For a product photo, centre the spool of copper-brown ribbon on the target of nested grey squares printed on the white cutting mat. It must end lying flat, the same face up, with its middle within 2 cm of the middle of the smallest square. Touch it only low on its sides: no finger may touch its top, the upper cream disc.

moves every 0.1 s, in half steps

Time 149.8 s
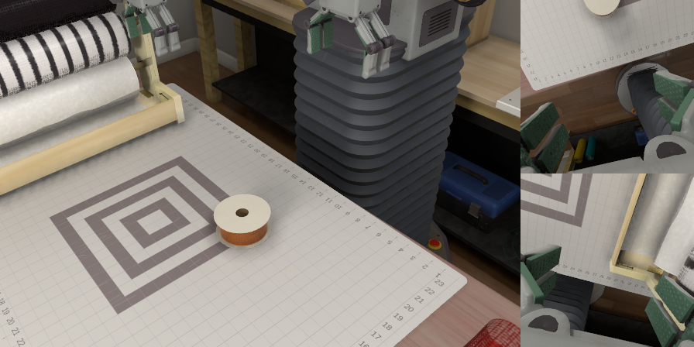C538 R435607508500600500437500578112e433567607 L528592448500600500437500578112e629530445

R501498503 L501498503
hold
L503496499499498502500
L503496492499496502500
R501496503 L504498487501494504500
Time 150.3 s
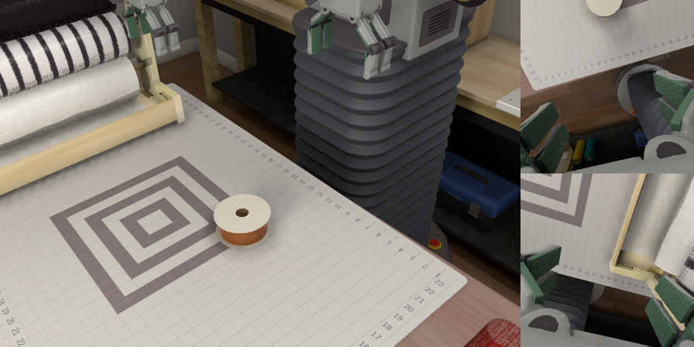C538 R435607508500600500437500578112e433567607 L528592446499600500435499576112e630531445

L506500483500492506500
L506500477499490508500
L508500471499488508500
L509502465501486511500e520518498
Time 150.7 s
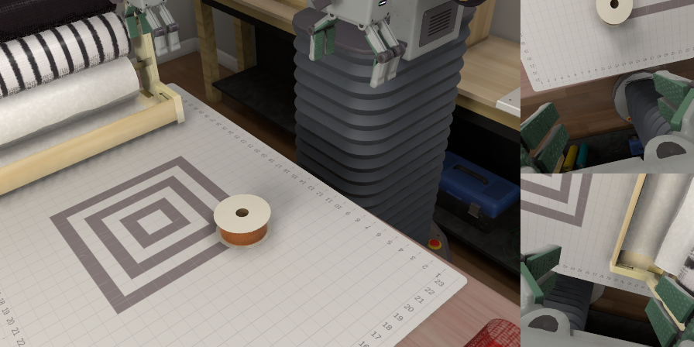C538 R435607508500600500437500578112e433567607 L529593440493600500430495571112e634535444

L510504463501484511500
L511506460500482513500
L512510458502482513500
L511512455502480513500e525536496
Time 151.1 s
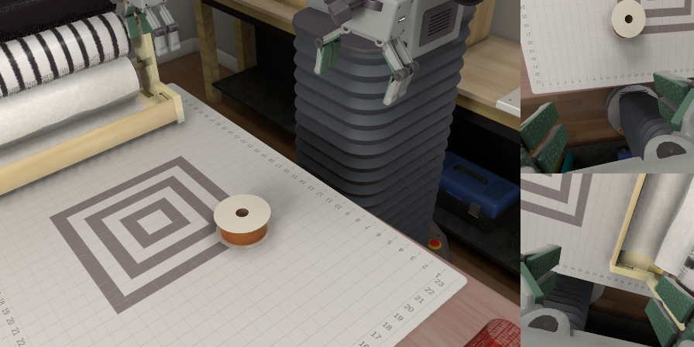C538 R436607508500600500437500578112e433566607 L531595431483599501422486561112e640542442

L509516454502480513500e523538495
L508520456503480516500e523542495
L508524456503480516500
L506526458503478516500
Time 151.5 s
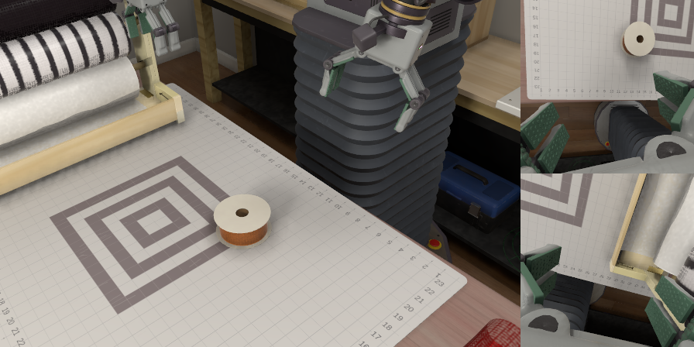C538 R436607508500600500437500578112e433566607 L532601421472596500416476548112e646553441

L504532463506480515500e515556492
L498534468506482515500e513554494
L493538470506482515500e510552495
L489540475508482515500e504558493
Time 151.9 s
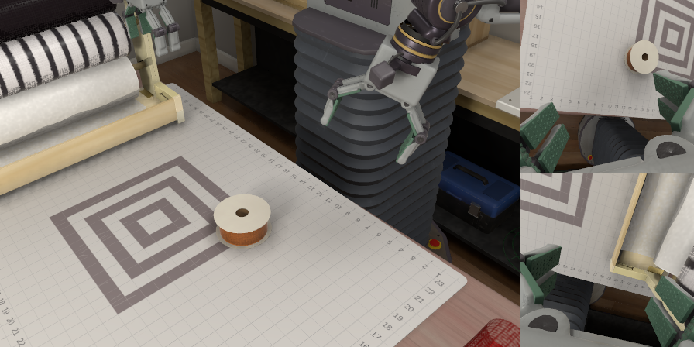C538 R436607508500600500437500578112e433567607 L531609413462592501413464535112e649567440

L485540482508484515500
L478542489508486515500e496560492
L475544494506488515500e492564493
L470544501506490513500e484564491
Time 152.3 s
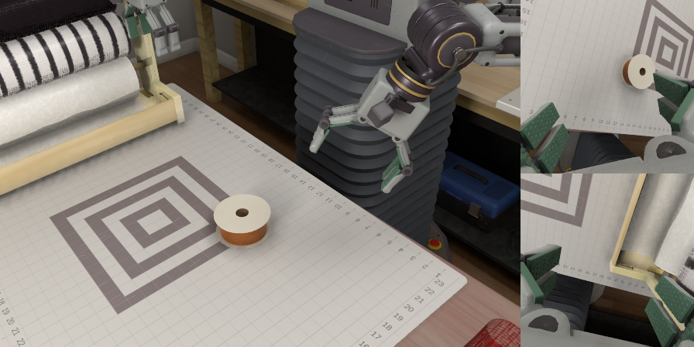C538 R436607508500600500437500578112e433567607 L526618410453588502415454525112e649580438

L465538505506490513500e480564491
L459540510508492513500e473574491
L455538515508494513500e469572492
L454532518507496511500e467560491
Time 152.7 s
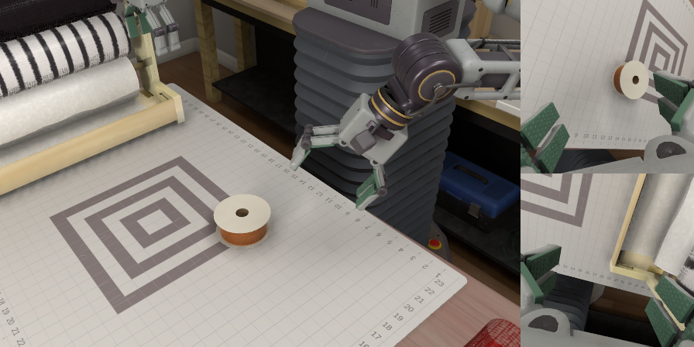C538 R436607508500600500437500578112e433566607 L516628411445583505418445516112e645592437

L453526522505496510500e465558492
L453522522503498509500e465550492
L456520523504498508500e464546494
L458516524504500508500e466540495
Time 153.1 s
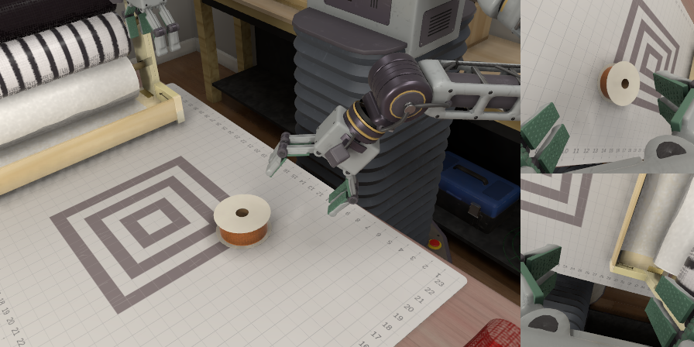C538 R435607508500600500437500578112e433567607 L506633416440580507421440513112e638602436

L460512525504500508500e468534496
L465510522503500505500e468532496
L470508522503500505500e472528497
L475506519e478520497
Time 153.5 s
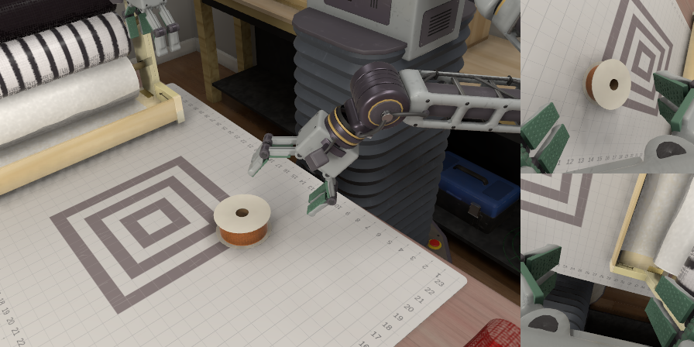C538 R435607508500600500437500578112e433567607 L499636420438578509423437512112e633607435

L482502515501500504500
L488500511
L496498507
hold
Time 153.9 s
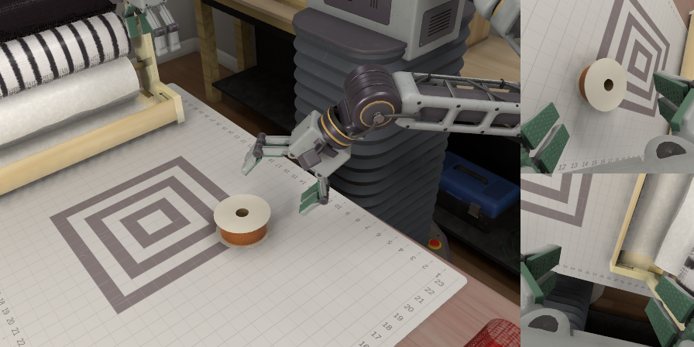C538 R436607508500600500437500578112e433566607 L497637422436577510424436512112e631609435

L501496504
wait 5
L503494505
hold
hold
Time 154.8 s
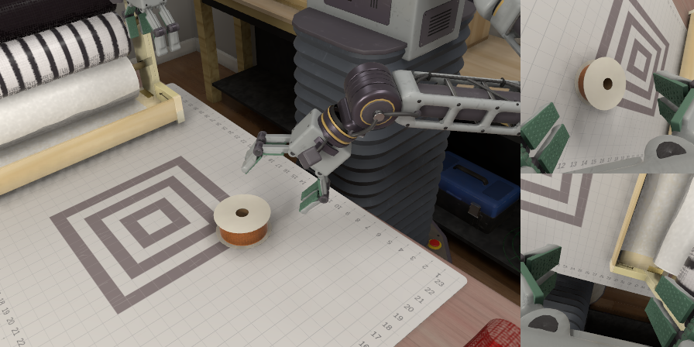C538 R436607508500600500437500578112e433566607 L497636422436577510424436512112e631609435

hold
L491512503
L479530506
L470546507
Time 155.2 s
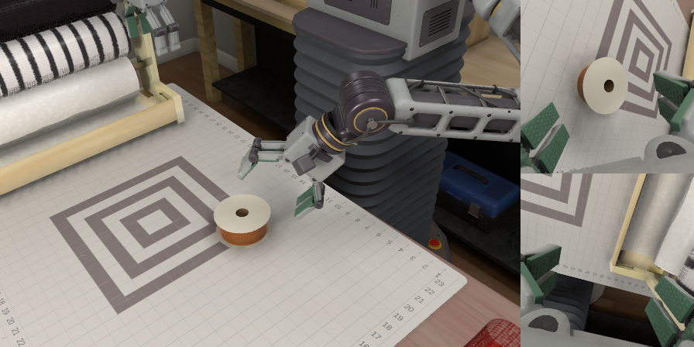C538 R436607508500600500437500578112e433566607 L494641423437577510424436512112e629611435

L466552508500500500500
L461550508
L459542510
L459524510
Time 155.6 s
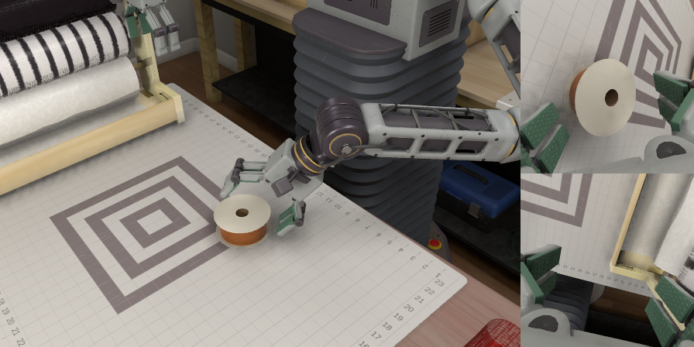C538 R435607508500600500437500578112e433566607 L485652424437577510424436512112e621619436

L461506510
L461498508500500500500
L459496510
L448496510
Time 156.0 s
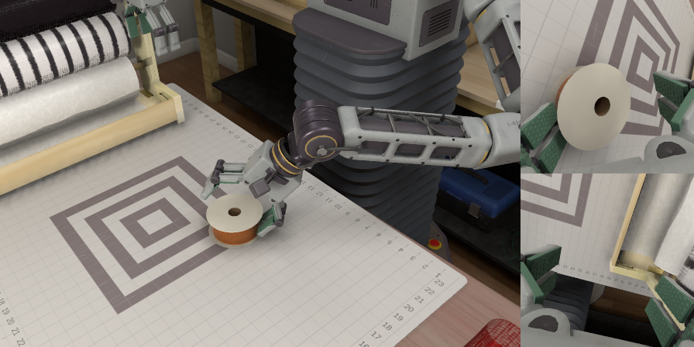C538 R436607508500600500437500578112e433566607 L476652426437577511424436512112e612623437

L439496511
L433496511
L433496511
L432496513
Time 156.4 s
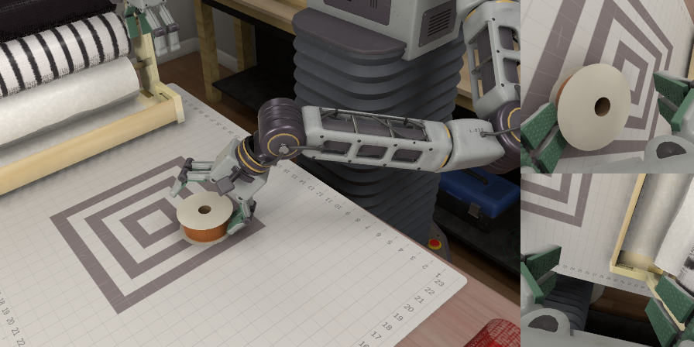C538 R435607508500600500437500578112e433566607 L462652428437577511424436512112e598627438

L433496511
L433496511
L433496511
L435496512
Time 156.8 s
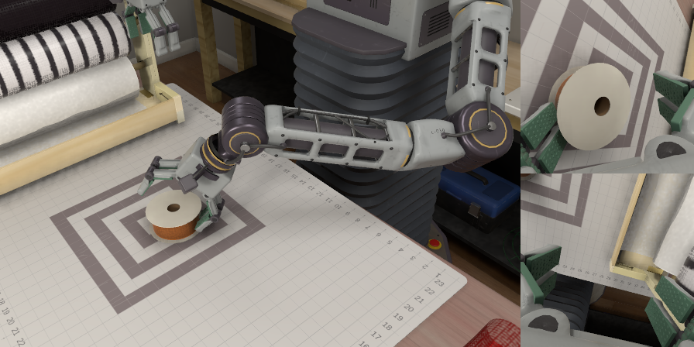C538 R435607508500600500437500578112e433566607 L447652430437577511424436512112e583627440

L439496511
L455496508
L470496507
L486496504
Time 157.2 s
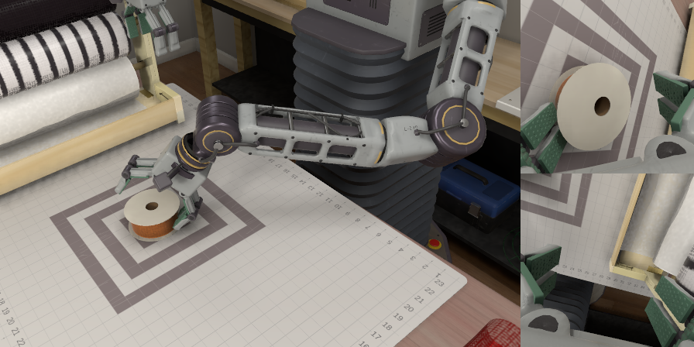C538 R435607509500600500437500578112e433566607 L439652431437577510424436512112e573627443

hold
hold
hold
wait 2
L503498499e497494497
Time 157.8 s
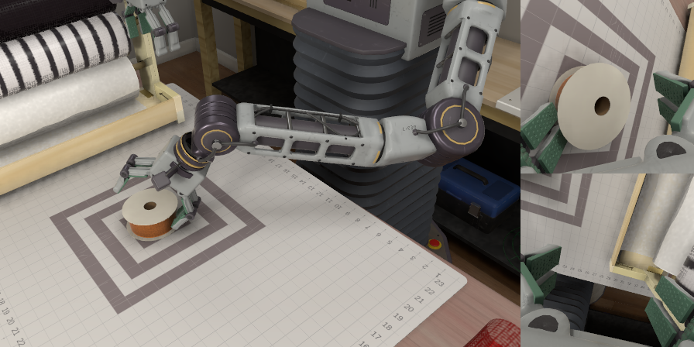C538 R435607509500600500437500578112e433566608 L438652432437577510424436512112e572626443

hold
L503496499
hold
hold
L523484499
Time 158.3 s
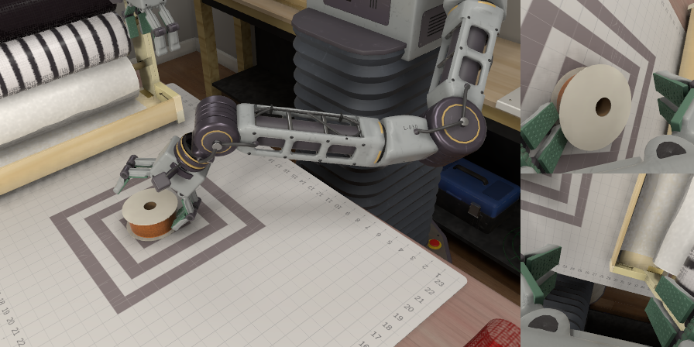C538 R435607508500600500437500578112e433567607 L438652431437577510424436512112e573626442

L544468496
L558446492
L559430492
L552422494
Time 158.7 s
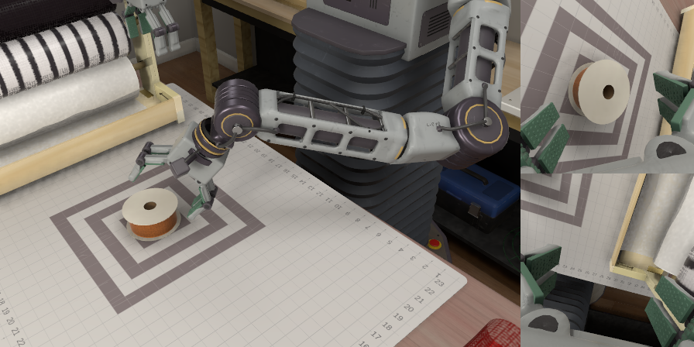C538 R435607508500600500437500578112e433567608 L448643430437577510424436512112e582624438

L542420495
L530428497
L522442499
L512468502
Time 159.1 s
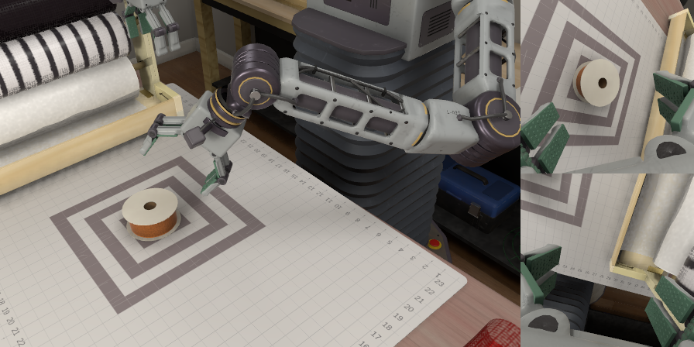C538 R435607508500600500437500578112e433567607 L455629429437577510424436512112e585620435

hold
hold
L501496503
L501496503
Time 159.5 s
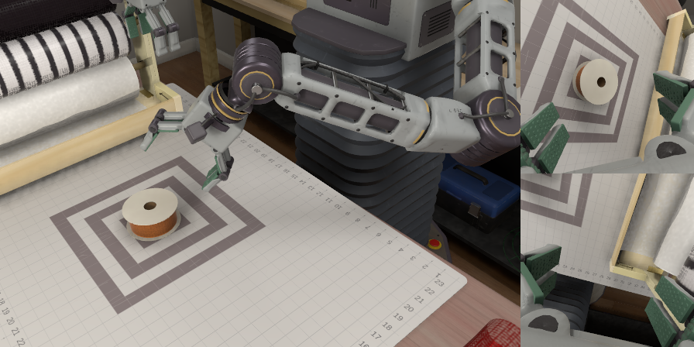C538 R435607508500600500437500578112e433567607 L455627428437577510424436512112e585620435

hold
hold
L501496503
hold
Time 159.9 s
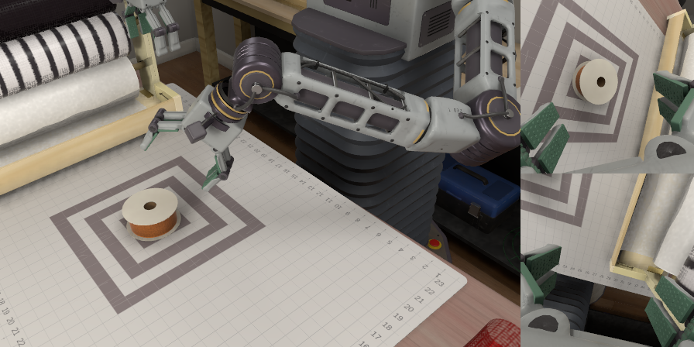C538 R435607508500600500437500578112e433567607 L455627428437577510424436512112e585620435

hold
hold
hold
hold
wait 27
done
